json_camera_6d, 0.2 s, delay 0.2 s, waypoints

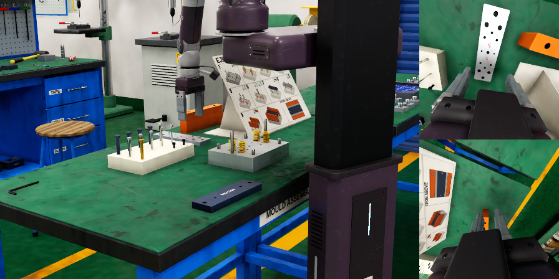R 461 -221 2091, 1 97 25, 100 1 -8, 26. L -60 -81 1950, 2 97 24, 58 -20 79, 80. Base. Camera 487, -2 -97 -25
{"right": {"position": [0.461, -0.221, 2.091], "rotation": [0.083, -0.250, 0.965, 0.996, 0.009, -0.083], "gripper": 0.026}, "left": {"position": [-0.060, -0.081, 1.950], "rotation": [-0.816, -0.121, 0.565, 0.577, -0.204, 0.791], "gripper": 0.080}, "base": [0.000, 0.000, 0.000]}

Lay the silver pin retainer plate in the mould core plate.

{"right": {"position": [0.460, -0.221, 2.090], "rotation": [0.081, -0.248, 0.965, 0.997, 0.006, -0.082], "gripper": 0.026}, "left": {"position": [-0.096, -0.064, 1.969], "rotation": [-0.806, -0.129, 0.577, 0.591, -0.208, 0.779], "gripper": 0.080}, "base": [0.001, 0.000, -0.002]}
